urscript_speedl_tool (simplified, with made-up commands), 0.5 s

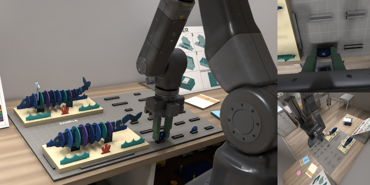R 107 453 873, 0 100 0, 82 0 57, 29. Base. Camera 487, 3 35 94, 100 -9 0

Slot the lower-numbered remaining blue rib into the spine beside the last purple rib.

speedl(in_tool([0.004, -0.016, -0.103, 0.00, 0.00, -0.61]), a=5)
rq_move(200)
set_base([0.000, 0.000, 0.000])
